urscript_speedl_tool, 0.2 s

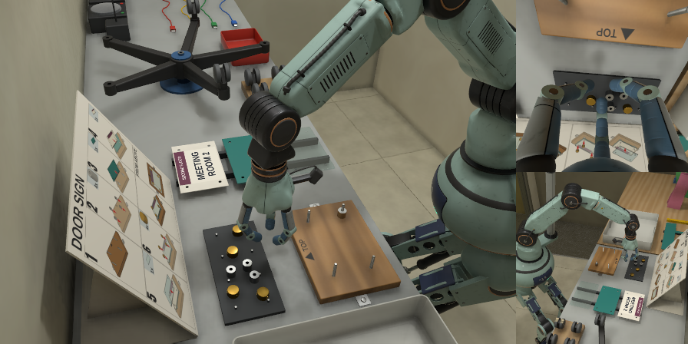R 26 649 609, 2 100 1, -18 1 -98, 25, tips 0 -21 146, 18 11 147, -17 10 146. Base. Camera 724, 1 64 77, 100 -1 0

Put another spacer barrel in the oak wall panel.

speedl(in_tool([-0.175, 0.166, 0.034, 0.00, 0.00, 0.14]), a=5)
rq_move(209)
set_thumb([0.000, 0.000, 0.000])
set_index([0.000, 0.000, 0.000])
set_middle([0.000, 0.000, 0.000])
set_base([0.000, 0.000, 0.00])
